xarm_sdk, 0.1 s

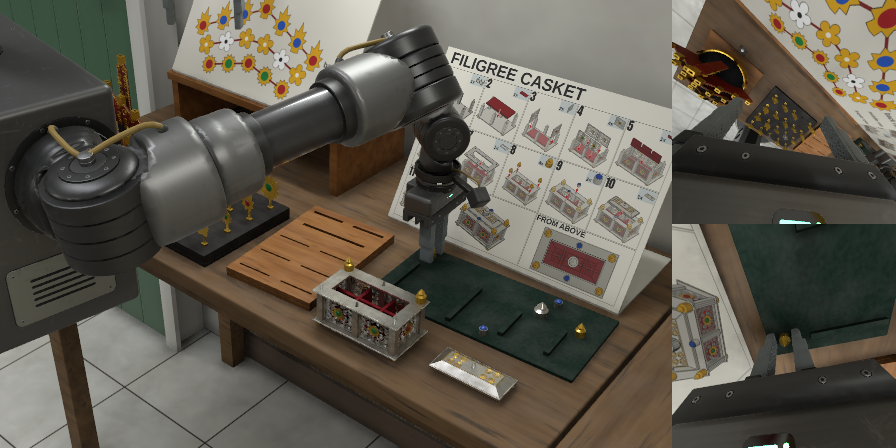R 637 -158 18, 1 0 -100, -97 -24 -1, 22. L 536 318 287, 0 0 -100, 64 -77 0, 110. Base. Camera -223 -975 788, 54 66 -52, 78 -63 1
right.set_servo_cartesian([637.0, -158.2, 18.1, -179.7, -0.1, -76.1])
right.set_gripper_position(167)
left.set_servo_cartesian([535.7, 318.2, 287.4, 179.8, 0.1, 39.8])
left.set_gripper_position(850)
base.move(0.0, 0.0, 0.0)

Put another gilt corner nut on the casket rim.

right.set_servo_cartesian([637.0, -158.2, 18.7, -179.6, -0.1, -76.1])
right.set_gripper_position(0)
left.set_servo_cartesian([535.5, 318.3, 287.4, 179.8, 0.1, 39.8])
